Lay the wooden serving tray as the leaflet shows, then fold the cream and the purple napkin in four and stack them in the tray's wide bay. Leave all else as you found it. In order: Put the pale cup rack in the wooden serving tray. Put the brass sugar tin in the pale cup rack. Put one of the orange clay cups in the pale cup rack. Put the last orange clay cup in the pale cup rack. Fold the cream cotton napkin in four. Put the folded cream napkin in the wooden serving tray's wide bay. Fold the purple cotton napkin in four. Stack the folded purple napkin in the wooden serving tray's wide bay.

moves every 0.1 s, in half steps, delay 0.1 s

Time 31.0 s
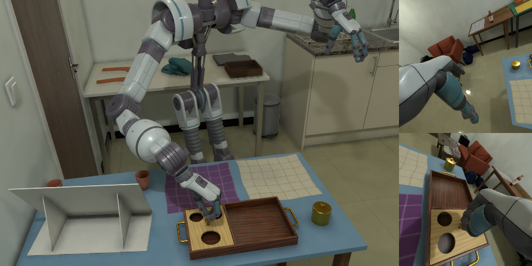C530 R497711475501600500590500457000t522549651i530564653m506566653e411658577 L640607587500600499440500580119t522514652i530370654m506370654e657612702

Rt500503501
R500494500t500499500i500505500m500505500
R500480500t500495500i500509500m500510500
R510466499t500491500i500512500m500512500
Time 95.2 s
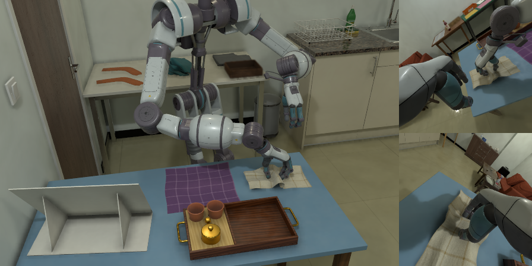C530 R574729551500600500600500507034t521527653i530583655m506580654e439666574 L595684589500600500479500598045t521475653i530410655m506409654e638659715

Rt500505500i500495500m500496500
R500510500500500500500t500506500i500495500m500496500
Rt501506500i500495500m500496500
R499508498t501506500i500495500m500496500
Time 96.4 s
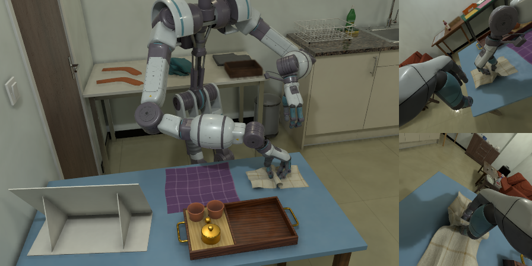C530 R574729551499600500600501507011t521535654i530567655m506566655e440666574 L595684589500600500479500598045t521475653i530410655m506409654e638659715

R496508499
Rt501510498i499494498m500499498
Rt501516496i499490497m501498497
Rt502521495i499487496m501496497
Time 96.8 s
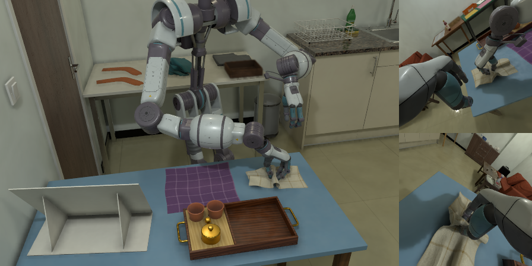C530 R574729551499600500600501507006t521538653i530566654m506563654e440666574 L594684589500600500479500598045t521475653i530410655m506409654e638659715

hold
R500506500
Ri500491497m500495499
R500498500t502515495m500495498
R500484500i500490497
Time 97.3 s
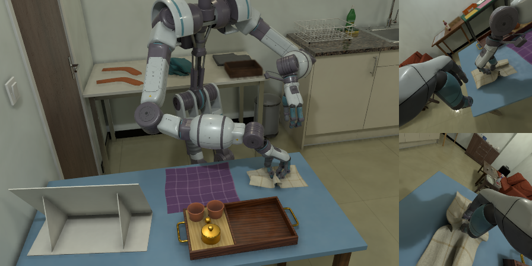C530 R574729551499600500600501506000t521543653i529563654m506563654e440666574 L595683589500600500479500598045t521475653i530410655m506409654e638659715

R499462498t502516495m500495497
R499438498i499490496m500495498
R500428500i499490496
R501428502t502517495
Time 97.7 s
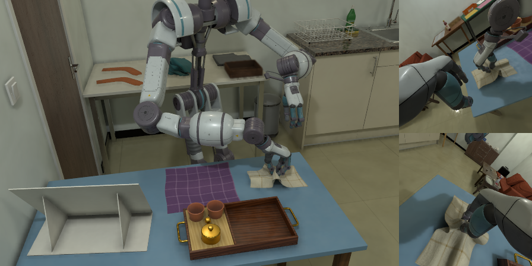C530 R574720551499600500600501506000t521542653i529562654m506562654e438663572 L595683589500600500479500598045t521475653i530410655m506409654e638658715

R500428500m501495498
R500426500
R500426500i500489496
R500428500
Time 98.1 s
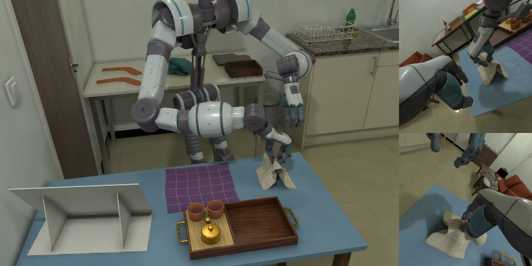C530 R574705551499600500600501507000t521542653i529562654m506562654e438658568 L595683589500600500479500598045t521475653i530410655m506409654e638658715

R500428500
R500428500t502518495m500494498
R500434500
R500450500
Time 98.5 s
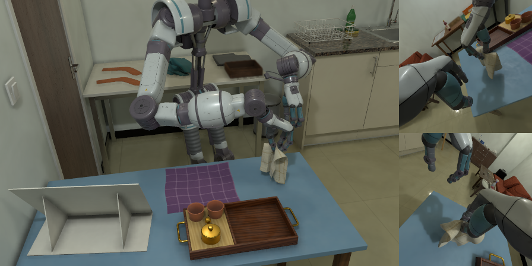C530 R573689551499600500600501507000t521541653i530561654m506561654e439653564 L595683589500600500479500598045t521475653i530410655m506409654e638658715

R502468499t502519494i499489495
R500486500m501494497
hold
hold
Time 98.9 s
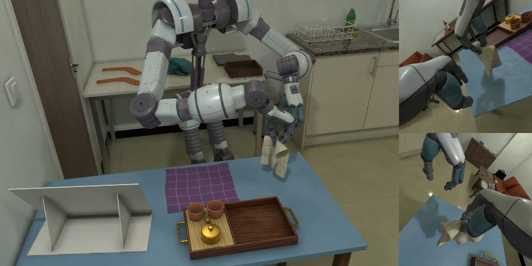C530 R573684551499600500600501507000t521542653i531562654m506561655e439652563 L595684589500600500479500598045t521475653i530410655m506409654e638659715

hold
hold
hold
hold
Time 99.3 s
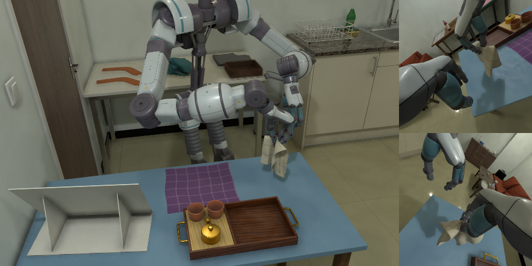C530 R573684551499600500600501507000t522542653i531562654m506561655e439652563 L595684589500600500479500598045t521475653i530410655m506409654e638659715

hold
hold
hold
hold
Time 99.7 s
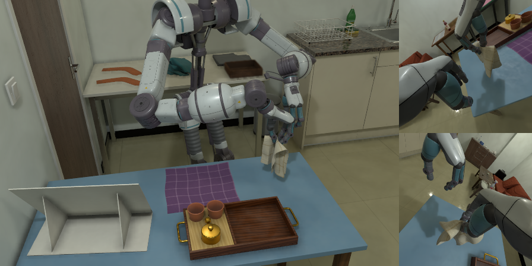C530 R573684551499600500600501507000t522542653i531562654m506561655e439652563 L595684589500600500479500598045t521475653i530410655m506409654e638659715

hold
hold
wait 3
R493498488
R485496473
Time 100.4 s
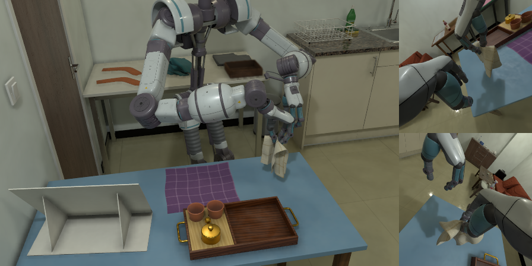C530 R573684550499600500600501507000t522542653i531562654m506561655e439652563 L595684589500600500479500598045t521475653i530410655m506409654e638659715

R468492449500498500500
R455492431
R447490417500498500500
R444492416500498500500
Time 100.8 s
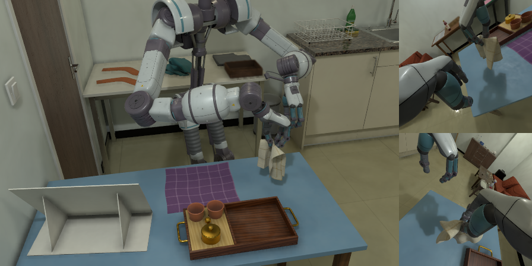C530 R565682538499600500600501508000t522542653i531562654m506561655e433648562 L595684589500600500479500598045t521475653i530410655m506409654e638659715

R441492412500498500500
R441492412500498500500e471470493
R442494414500498500500e475472492
R442494414500498500500
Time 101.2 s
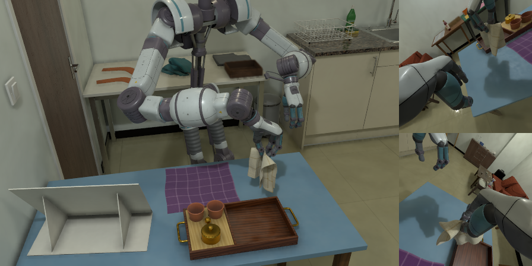C530 R553680520499600500600501510000t522542653i531562654m506561655e427642561 L595683589500600500479500598045t521475653i530410655m506409654e638658715

R442502416500498500500
R442498414500498500500
R442496414500498500500
R440498415498498501500
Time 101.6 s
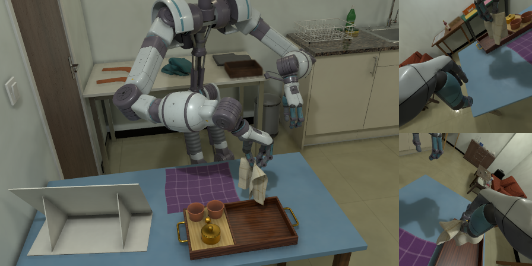C530 R541679502500600501599500511000t522542653i531562654m506561655e425639559 L595684589500600500479500598045t521475653i530410655m506409654e638658715

R440502415498498501500
R440502417500498500500
R445502419500498500500
R451506426499498502500
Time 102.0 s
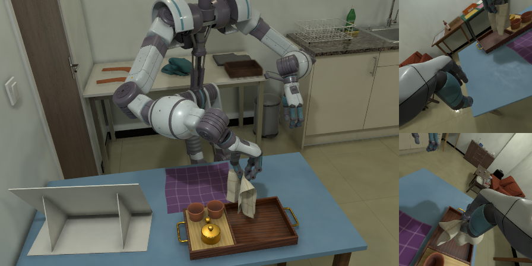C530 R530680487501600501599499513000t522542653i531562654m506561655e426637558 L595684589500600500479500598045t521475653i530410655m506409654e638658715

R465520445499498502500
R481536466
R496554486e515508500
R510560497499500502500
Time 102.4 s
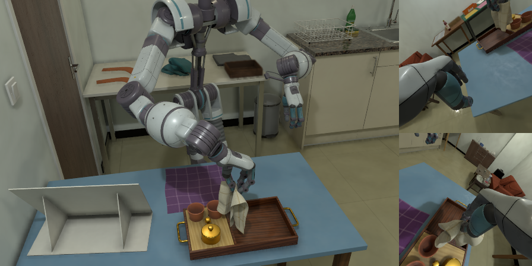C530 R524687476500600501599500514000t522542653i531562654m506561655e431637557 L595684589500600500479500598045t521475653i530410655m506409654e638658715

R522558504498500507500
R531558508498500509500
R541554508497500511500
R545550507497500511500
